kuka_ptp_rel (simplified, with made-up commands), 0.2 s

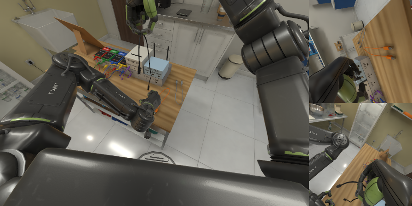R joints 100 5 -60 67 103 -87 -3, 458 99 438, -18 5 -98, 25 97 1, 0, tips 18 38 106, 19 51 108, 7 45 64, -10 43 56, -22 42 51. L joints 85 22 -118 134 12 -101 38, 413 89 150, 67 56 -49, -56 81 17, 13, tips 18 -27 106, 18 -66 108, 6 -43 74, -10 -40 67, -21 -39 59. Torso joints 468. Base. Head 7 57. Camera 94 9 604, 54 7 -84, 12 -99 0

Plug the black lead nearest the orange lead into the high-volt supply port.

R: PTP_REL {A1 0.12, A2 -0.12, A3 0.02, A4 -0.23, A5 0.03, A6 -0.08, A7 -0.05}
R: GRIP(0.5)
L: PTP_REL {A1 0.94, A2 -0.78, A3 -0.38, A4 -1.33, A5 -0.82, A6 2.35, A7 -1.31}
L: GRIP(13.0)
SET_torso({t1 -0.9})
